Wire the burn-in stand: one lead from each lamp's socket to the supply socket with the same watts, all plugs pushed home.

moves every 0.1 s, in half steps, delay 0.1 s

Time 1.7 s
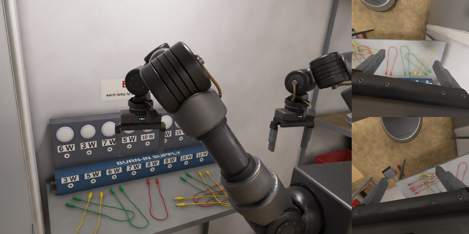C518 R594587448500600500404500473110e662511449 L479588430500600500404500473110e502520370

hold
R500498500 L500496500
R500490500e500490500 L500490500e500490500
R500482500e500480500 L500482500e499482499
R501472499e500470503 L501472499e499472499
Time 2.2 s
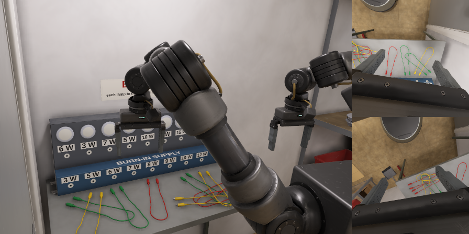C518 R594585448500600500404500473110e662510448 L479587430500600500404500473110e502519370

R501464499e500464503 L501462499e499464499
R500454500e501456499 L501454501e501456501
R501446501e501452493 L501446501e506450503
R501444501e501452493 L500446500e507450504
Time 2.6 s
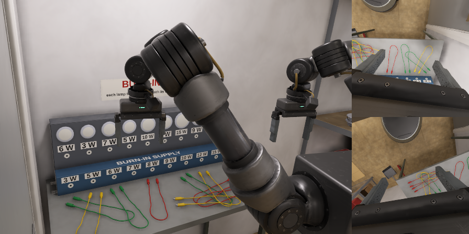C518 R594577448500600500404500473110e662503448 L479579430500600500404500473110e502512370

R501450499e501454496 L501450499e504452501
R500456500e500456500 L501456499e500456500
R500456500e500456500 L500456500e500456500
R500454500e500456500 L499454501e500456500
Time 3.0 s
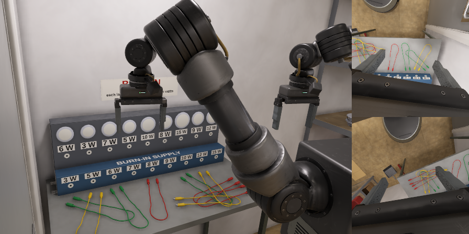C518 R594567448500600500404500473110e663494447 L479569429500600500404500473110e503502370

R500458500e500456500 L500456500e500456500
R500456500e500456500 L500456500e500456500
R500458500e499458501 L501458499e499458499
R500458500e500458503 L500458500e499458499
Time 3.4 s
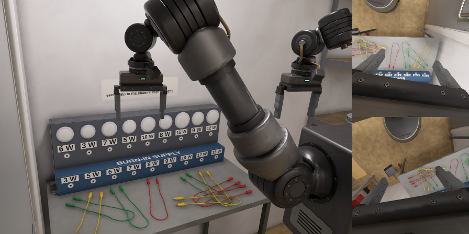C518 R594557448500600500404500473110e662483447 L479559430500600500404500473110e503491370

R500456500e500456500 L500456500e500456500
R500456500e500456500 L500456500e500456500
R503458500e501456501 L503458500e499458499
R503458500e501456501 L503456500e500456500
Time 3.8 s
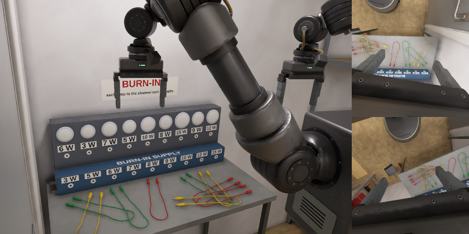C518 R594548448500600500404500473110e662474447 L479550429500600500404500473110e503482370

R500454500e501454499 L500454500e501454501
R500456500e499456501 L500456500e500456500
R500456500e499456501 L500456500e497458500
R500456500e500456503 L500456500e497456500
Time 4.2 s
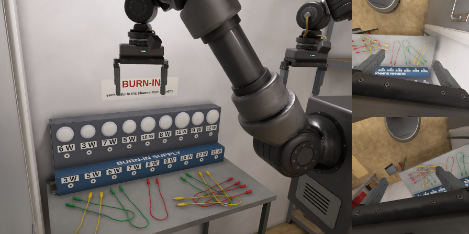C518 R594539448500600500404500473110e662465448 L479541430500600500404500473110e503473370

R500454500e500454500 L500454500e500454500
R501456499e500454500 L500456500e500454500
R501454499e501454499 L501452501e501454501
R501454501e500454500 L503454500e500454500
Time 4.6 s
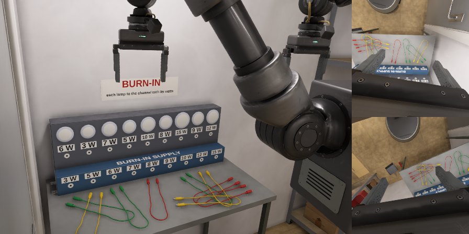C518 R594530448500600500404500473110e662456447 L479532430500600500404500473110e503464370

R501454501e500454500 L501454499e500454500
R500458500e500456503 L500458500e497456497
R500464500e499458507 L500464500e494460497
R500474500e499468507 L500474500e491470498
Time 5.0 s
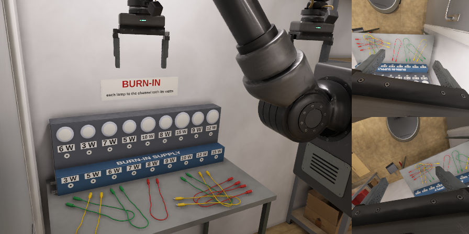C518 R594522448500600500404500473110e662447448 L479523430500600500404500473110e503455370

R500484500e499480504 L500484500e496482499
hold
hold
hold
hold
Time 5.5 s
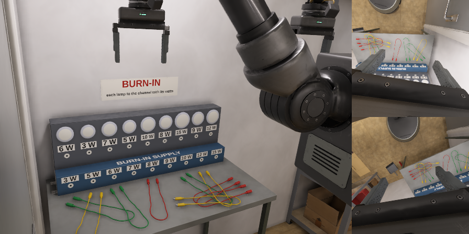C518 R594520448500600500404500473110e662444449 L479522430500600500404500473110e502453370

B502500500
B509500499
B522500498
B536500497
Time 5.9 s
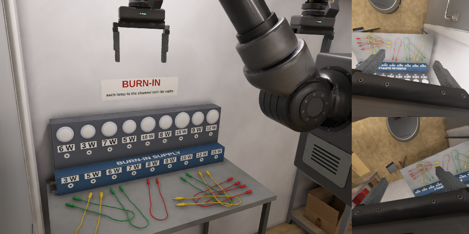C518 R593519450500600501404500473110e661444452 L478521432500600501404500473110e501453374

B548500496
B557500495
B562500494
B565499494
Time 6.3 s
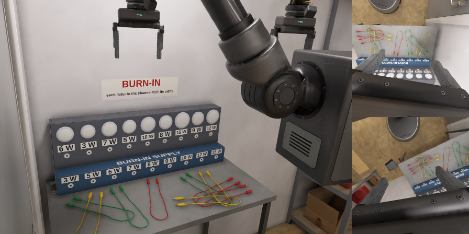C518 R588520475500600500403500475110e656444474 L472522458500600500403500474110e495453397

B562499494
B556500496
B547500498
B537500497
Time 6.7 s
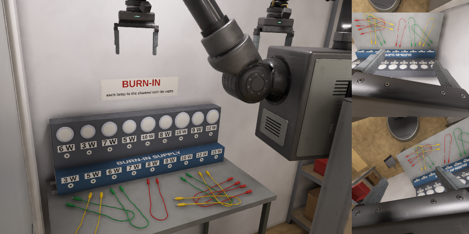C518 R583520499500600500403500476110e651444497 L467522484500600500403500476110e489453423

B522500497
B509500499
hold
hold
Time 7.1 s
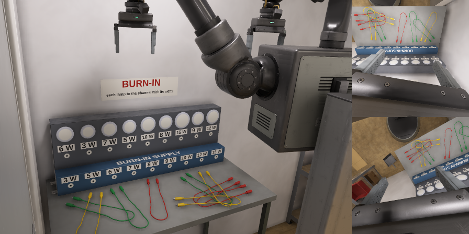C518 R582520506500600499403500476110e650444502 L466522491500600499403500476110e487453429

hold
hold
hold
hold
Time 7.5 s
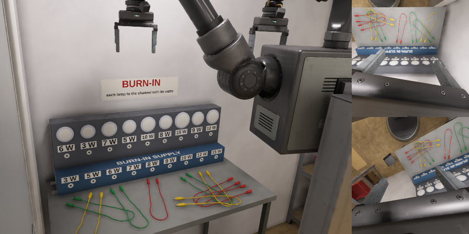C518 R582520503500600500403500476110e650444502 L467521488500600500403500476110e488453429

hold
hold
hold
E509508
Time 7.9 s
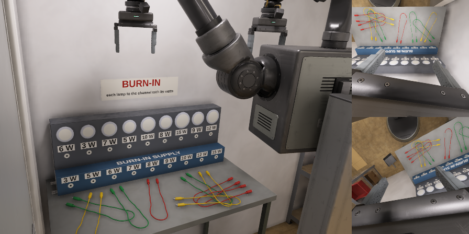C518 R582520504500600500403500476110e650444502 L466521489500600500403500476110e488453429

E530527
E550545
E555549
E540536
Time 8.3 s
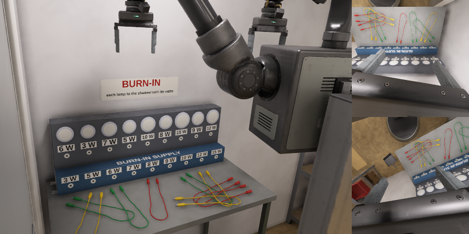C518 R582520504500600500403500476110e650444502 L466521489500600500403500476110e488453429

hold
hold
hold
hold
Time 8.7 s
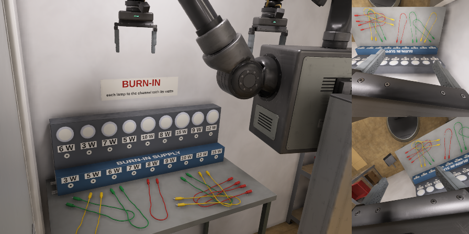C518 R582520504500600500403500476110e650444502 L466521489500600500403500476110e488453429

hold
hold
L500528503500500500460e494506495
L498560504503500500460e477520489
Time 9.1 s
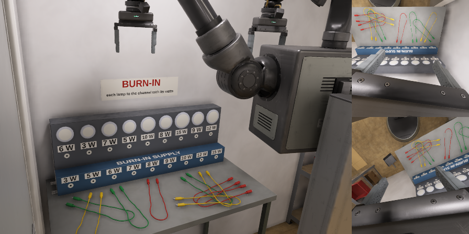C518 R582520504500600500403500476110e650444502 L466523489500600500403500476110e487453429

L496594508507498502460e449546478
L493614510512496503460e429568471
L491626512518494504460e421582467
L491628512524494505460
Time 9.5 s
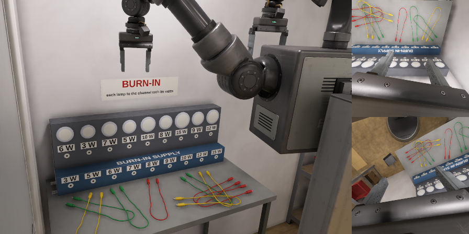C518 R582520504500600500403500476110e650444502 L465545491498600507403500474060e475465424

L494624512525494507468
L497624512526492508500
L498624511527492510500
L497626512529492509500
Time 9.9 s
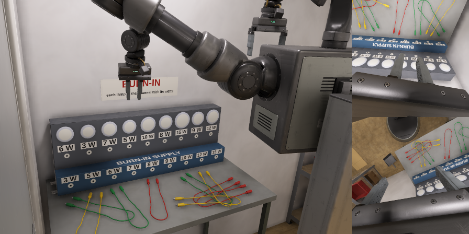C518 R582520504500600500403500476110e650444502 L464570494492597525405500469028e461486418

L494626512529492509500
L491626512528490511500e466618478
L491624512527490513500e479590485
L494624512527492513500
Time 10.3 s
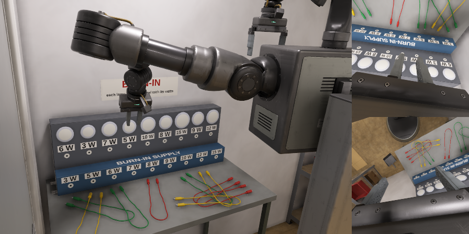C518 R582520504500600500403500476110e650444502 L463596496484589542407501463028e454510414

L496624511527492513500
L493624510527492513500
L489626508524492512500
L488626507521492512500
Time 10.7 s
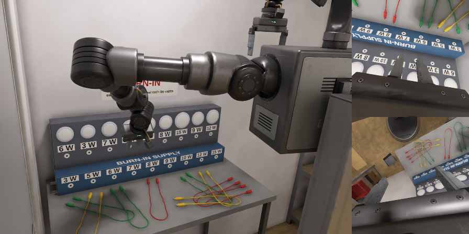C518 R582520504500600500403500476110e650444502 L462621499475579556409501458028e452527415

L488622507518494511500
L488618507516494511500
L490596507512496509500
L494572505508498507500
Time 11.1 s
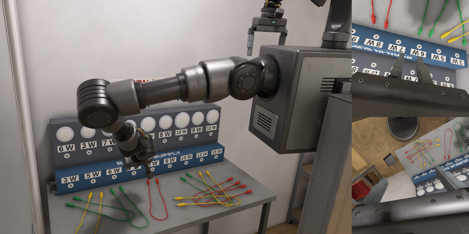C518 R582520504500600500403500476110e650444502 L461644501468571563411501454028e455552415

L495540504
hold
hold
hold
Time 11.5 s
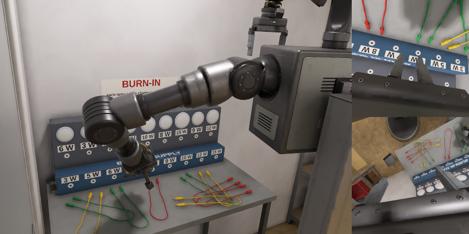C518 R582520504500600500403500476110e650444502 L460649502467569564411500454028e456558415

hold
Le496492511
L500500500e493486520
Le492486523
Le494490519
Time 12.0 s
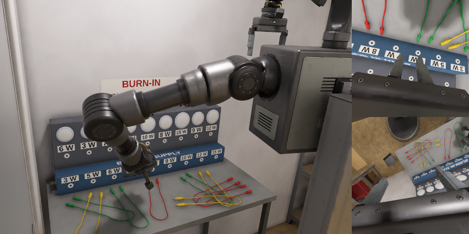C518 R582520504500600500403500476110e650444502 L460649502467569564411500454028e455556418

Le493488518
Le494488519
Le494488519
hold
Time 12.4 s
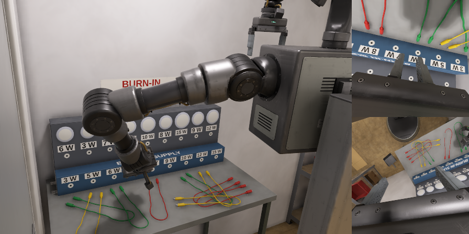C518 R582520504500600500403500476110e650444502 L460649502467569564411500454028e454554421

L500500500e497494512
hold
hold
hold
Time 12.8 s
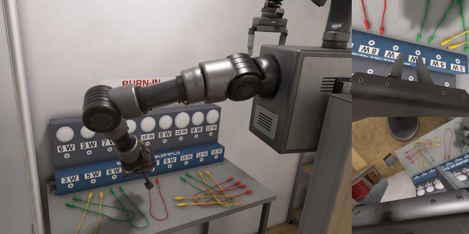C518 R582520504500600500403500476110e650444502 L460649502467569564411500454028e454553424

hold
L526506518500502500500
L552512541496506498500
L582518564485514493500
L597524578476524491500
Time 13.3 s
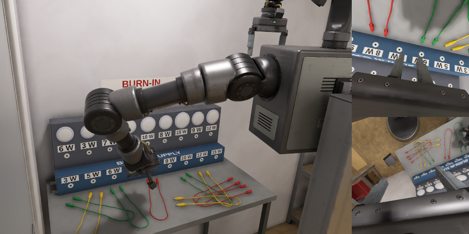C518 R582520504500600500403500476110e650444502 L467651506469571563410500457028e455557428

L600534582469532488500
L592544574469532488500e518532599
L560552551475524493500
L533556528485514496500
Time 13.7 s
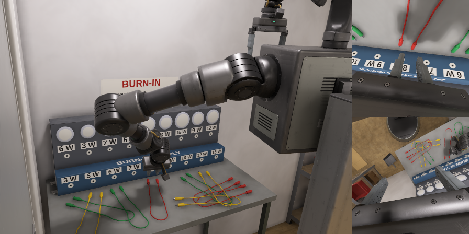C518 R582520504500600500403500476110e650444502 L486658522487584553403500476028e458564446

L510540507492506499500
hold
L500500500
hold
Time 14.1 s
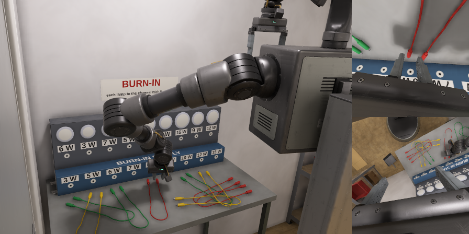C518 R582520504500600500403500476110e650444502 L488665524490587549402500480028e460567449

hold
L500500500
L498502501
L498518514
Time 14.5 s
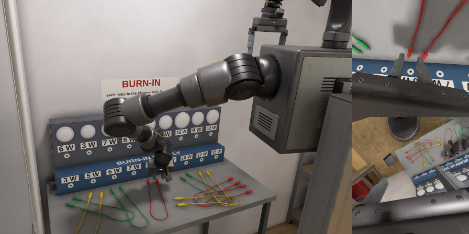C518 R582520504500600500403500476110e650444502 L488665525490587549402500480028e460567449

L497536530
L494544536
L494538532
L497524520
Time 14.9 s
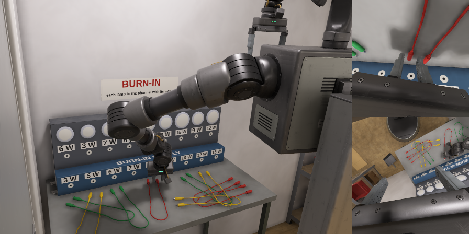C518 R582520504500600500403500476110e650444502 L487672530490587549402500480028e464573454

hold
hold
hold
hold
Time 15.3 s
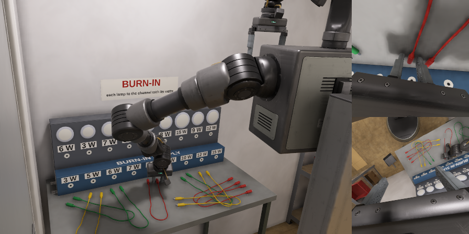C518 R582520504500600500403500476110e650444502 L487674532490587549402500480028e465574455

L500500500500500500472
hold
hold
hold
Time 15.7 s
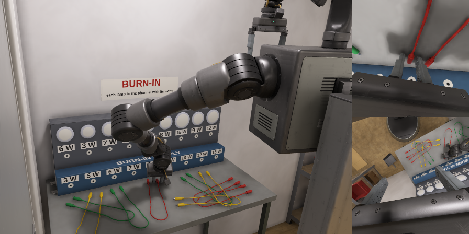C518 R582520504500600500403500476110e650444502 L487674532490586549402500480019e465574455

hold
hold
L499486496
L495460486500498500500
